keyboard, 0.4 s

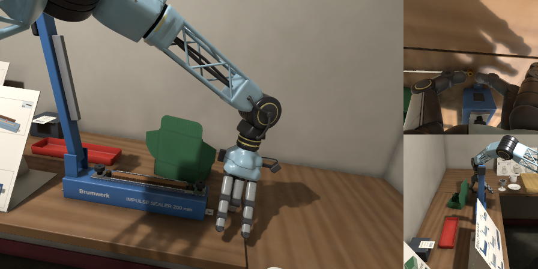R 128 417 602, -11 99 -4, -6 -4 -100, 16, tips 0 -21 158, 30 124 157, 0 19 160, -30 124 157. Camera 437, 4 34 94, 99 -12 0

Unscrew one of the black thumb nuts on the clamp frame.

> f3 x1
